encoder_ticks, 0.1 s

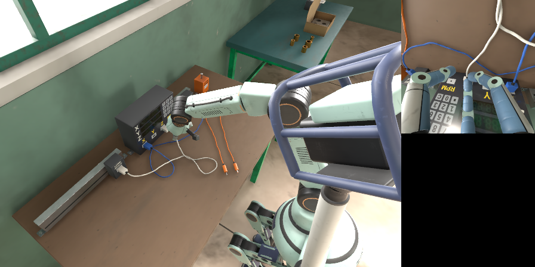R joints -11 12 95 -28 44 -30, 560 28 87, 36 -23 -90, 54 84 1, 19, tips 0 -35 146, 7 4 146, -8 4 147. Torso joints 101. Base. Camera 92 557 885, 35 -55 -76, -84 -55 1
1926,2182,3134,1731,2554,1711,19,0,-35,146,7,4,146,-8,4,147,101,0,0,2048

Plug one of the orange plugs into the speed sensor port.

1916,2189,3115,1739,2621,1804,18,0,-35,146,7,4,146,-7,4,146,101,0,0,2048
